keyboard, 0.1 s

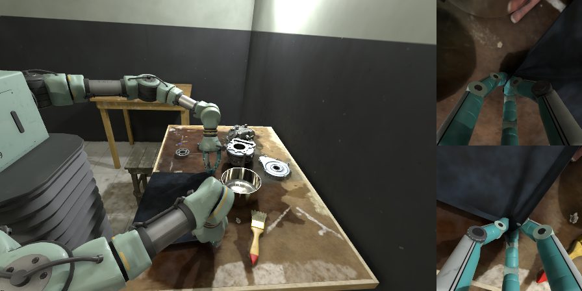R -2 532 370, -2 95 31, 99 -2 12, 0, tips 0 -6 149, 7 2 147, -2 7 146. L -6 532 688, 4 94 -33, -35 -29 -89, 0, tips 0 1 145, 7 -6 150, -7 -3 150. Camera 556, 3 51 86, 100 -5 0

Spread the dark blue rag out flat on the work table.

R> z4 thumb 0 -16 4 index 15 8 5 middle -15 8 5 L> z2 thumb 0 12 3 index 16 -9 6 middle -17 -9 6
